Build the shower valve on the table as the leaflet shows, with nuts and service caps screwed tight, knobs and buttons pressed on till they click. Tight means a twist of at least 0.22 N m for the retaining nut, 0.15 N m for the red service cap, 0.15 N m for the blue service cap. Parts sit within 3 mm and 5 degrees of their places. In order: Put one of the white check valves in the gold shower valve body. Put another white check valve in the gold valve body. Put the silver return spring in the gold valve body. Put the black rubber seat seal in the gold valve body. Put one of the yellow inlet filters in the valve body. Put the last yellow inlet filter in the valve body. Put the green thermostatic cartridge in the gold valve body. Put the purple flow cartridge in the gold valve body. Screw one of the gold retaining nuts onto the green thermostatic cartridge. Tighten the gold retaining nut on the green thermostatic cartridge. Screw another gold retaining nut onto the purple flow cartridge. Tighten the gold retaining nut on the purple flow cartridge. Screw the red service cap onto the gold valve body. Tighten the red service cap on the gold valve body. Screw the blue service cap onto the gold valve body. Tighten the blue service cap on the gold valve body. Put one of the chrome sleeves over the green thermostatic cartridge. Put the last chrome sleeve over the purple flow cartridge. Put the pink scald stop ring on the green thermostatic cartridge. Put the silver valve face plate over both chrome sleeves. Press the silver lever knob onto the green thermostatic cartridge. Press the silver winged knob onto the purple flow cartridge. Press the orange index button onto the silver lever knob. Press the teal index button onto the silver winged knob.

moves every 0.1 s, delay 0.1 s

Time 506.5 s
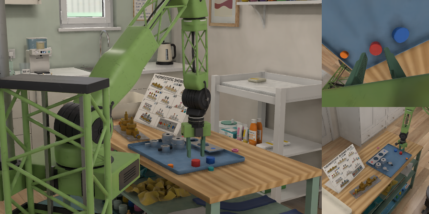C512 R535651711500600500597500524046e524474697

R500515500
R500511500
R500508500
hold
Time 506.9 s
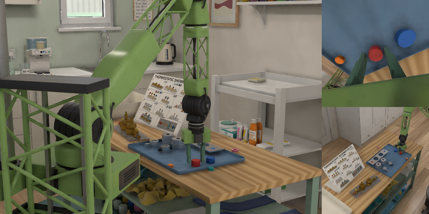C512 R535657712500600500597500524046e527479700

R500502500
R500500500500500500479
hold
hold
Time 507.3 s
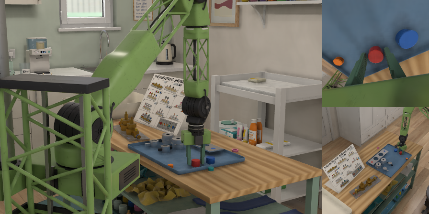C512 R535657712500600500597500524041e527479700

hold
hold
hold
hold
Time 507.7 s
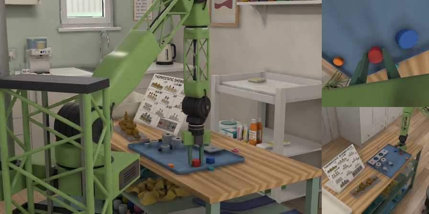C512 R535657712500600500597500524034e527479700

hold
R499488501500498500500
R497475506500495500500
R489468520500490500500
R481470537499485500500
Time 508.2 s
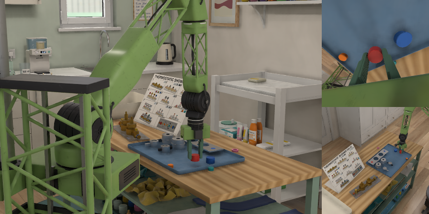C512 R534649715500600500595500532034e521472698

R474477548499481500500
R471484552500479500500
R471490555501478500500
R471492555501477500500
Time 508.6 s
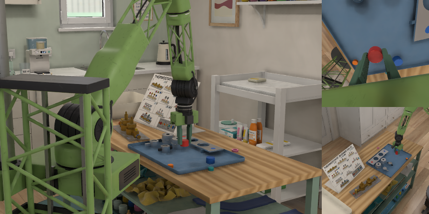C512 R522641737500600499581500559034e504468704

R471492554500477501500
R471493555500476501500
R471493555501475500500
R470493554501474500500
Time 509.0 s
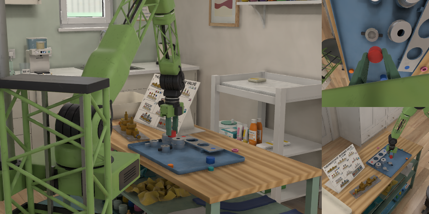C512 R509638761500600499554500584034e490471713

R470493554501474500500
R471493555501474500500
R471492555500473500500
R471493554500473500500
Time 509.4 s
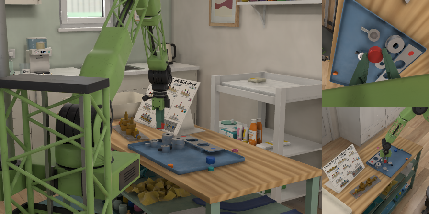C512 R496634784500600499517501599034e478476721

R471493555501473500500
R471492555501473501500
R471493554500473501500
R471494554501473500500
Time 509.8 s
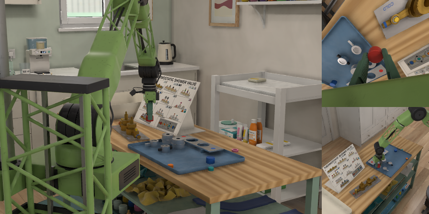C512 R483631808500600499476501597034e469484730

R471493555501474500500
R471492555501474500500
R471494555501475500500
R470493554501475500500
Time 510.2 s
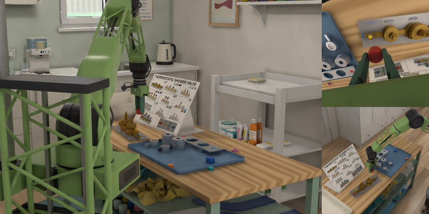C512 R470628832500600499440501580034e460496739

R471493555501475500500
R471494554500476500500
R472497553500478500500
R473500551501480500500
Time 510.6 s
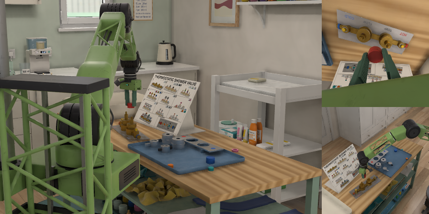C512 R457625855500600499416501554034e452515750

R478509544501483501500
R481519537501485501500
R485527530501486500500
R490533520501487500500
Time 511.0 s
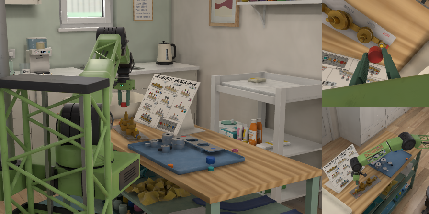C512 R448631871500600500405500532034e446540759

R495535511500490500500
R498528505500494500500
R499519502501497500500
R500508500
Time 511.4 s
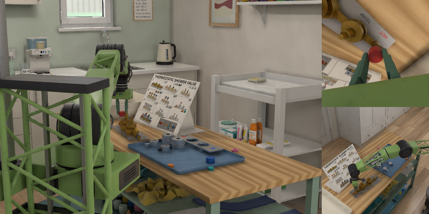C512 R446643874500600500402500521034e445552762

R500503500500500500500
hold
hold
R500505499
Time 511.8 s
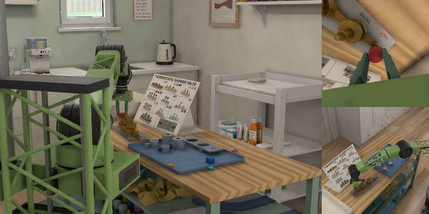C512 R446644874500600500402500521034e445552762

R500510499
R500511499
R500508500
R500505500500504500500
